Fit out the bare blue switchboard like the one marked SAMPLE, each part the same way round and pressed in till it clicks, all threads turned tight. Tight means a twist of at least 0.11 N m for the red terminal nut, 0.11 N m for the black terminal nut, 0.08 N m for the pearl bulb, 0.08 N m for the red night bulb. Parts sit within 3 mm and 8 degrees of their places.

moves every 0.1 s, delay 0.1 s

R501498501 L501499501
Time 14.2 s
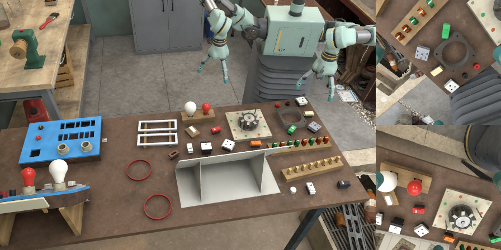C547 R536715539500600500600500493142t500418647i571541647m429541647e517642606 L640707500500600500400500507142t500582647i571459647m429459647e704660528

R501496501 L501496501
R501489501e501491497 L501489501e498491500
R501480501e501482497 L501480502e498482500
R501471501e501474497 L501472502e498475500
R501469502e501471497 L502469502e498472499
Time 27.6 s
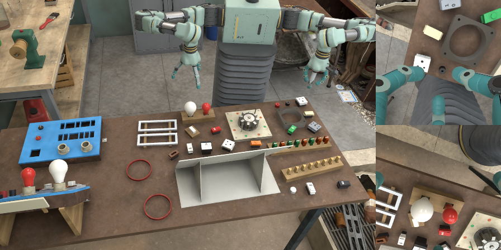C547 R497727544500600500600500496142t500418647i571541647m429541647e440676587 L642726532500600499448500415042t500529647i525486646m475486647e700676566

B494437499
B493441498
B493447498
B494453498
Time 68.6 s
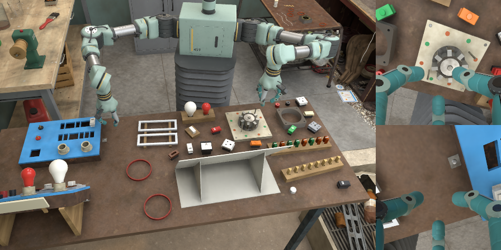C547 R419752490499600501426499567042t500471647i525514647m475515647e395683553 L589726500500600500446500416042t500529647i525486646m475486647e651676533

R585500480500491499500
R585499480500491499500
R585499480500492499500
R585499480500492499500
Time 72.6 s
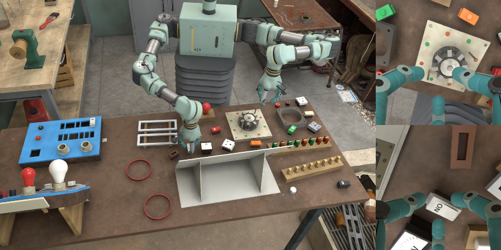C547 R504767464500600500484500599038t500473647i524514647m477514647e453697512 L589726500500600500446500416042t500529647i525486646m475486647e651676533

hold
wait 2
R500499502
R501500502
hold
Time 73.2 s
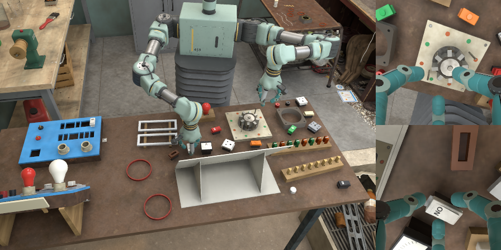C547 R504768464500600500484500599038t500473647i524514647m477514647e453698512 L589726500500600500446500416042t500529647i525486646m475486647e651676533

hold
hold
R499498502
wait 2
Rt500505500i496498500m504498500
Ri495497500m504497500
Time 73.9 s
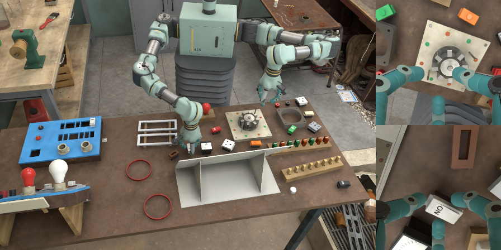C547 R505768464500600500484500599037t500474647i523513647m477513647e454698512 L589726500500600500446500416042t500529647i525486646m475486647e651676533

Rt500505500m504497500
Rt500505500i495497500m504497500
Rt500505500i495497500m505497500
Rt500503500i495497500
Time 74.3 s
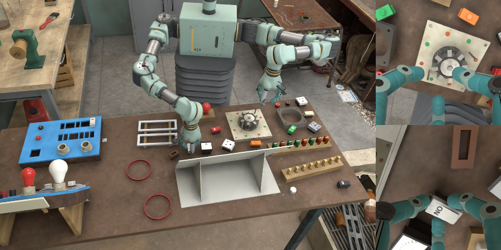C547 R505768464500600500484500599025t500480647i518510648m482510647e453698512 L589726500500600500446500416042t500529647i525486646m475486647e651676533

Rt500503499i495497498m504498498
Rt500507496i490495494m509495495
Rt500511494i485492491m514492492
hold
R499497501500502499500i487493493m514493493
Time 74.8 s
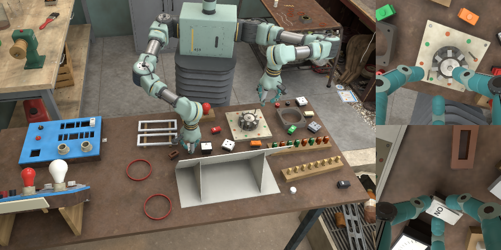C547 R505768464500600500484500599022t500482646i517509646m483509646e453698512 L589726500500600500446500416042t500529647i525486646m475486647e651676533

R499489501500510499500
R499478501500520500500
R497461502500532500500
R492448504500540500500
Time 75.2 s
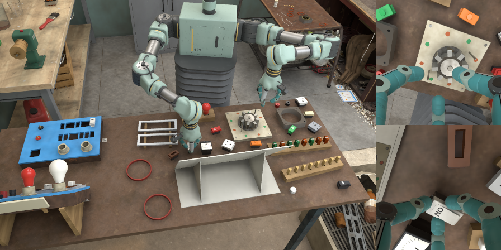C547 R505764464500600500496500600022t500482646i517509646m483509646e453695512 L589726500500600500446500416042t500529647i525486646m475486647e651676533

R476446507500546500500
R457453512500549500500e462482510
R438468517501550500500
R425481520500551500500
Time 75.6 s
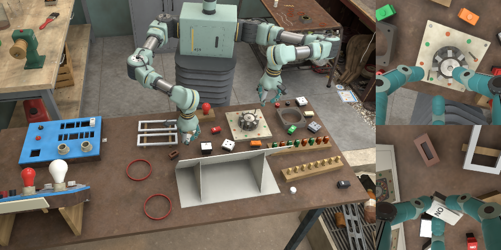C547 R497749466500600500542500591022t500482646i517509646m483509646e442688515 L590726500500600500446500416042t500529647i525486646m475486647e651676533

R417492522501551500500
R414497523501550500500
R414498523501550500500
R414499524500550500500
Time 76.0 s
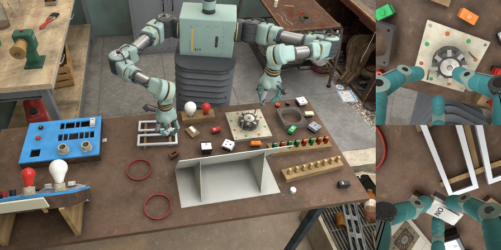C547 R472747472501600500583499556022t500482646i517509646m483509646e421690525 L589726500500600500446500416042t500529647i525486646m475486647e651676533

R414499524500551500500
R413500524501551501500
R413499523501550500500
R413499523501550501500
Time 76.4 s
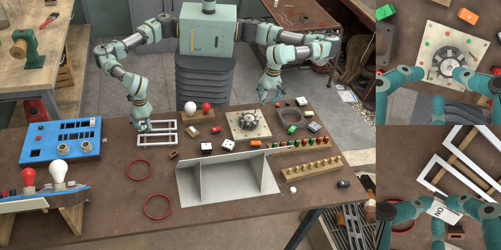C547 R446747479501600500600499505022t500482646i517509646m483509646e404692540 L589726500500600500446500416042t500529647i525486646m475486647e651676533

R414499524500550500500
R414499524500550501500t500509496i486493493m515494492
R414499524500550500500
R414499523500550501500
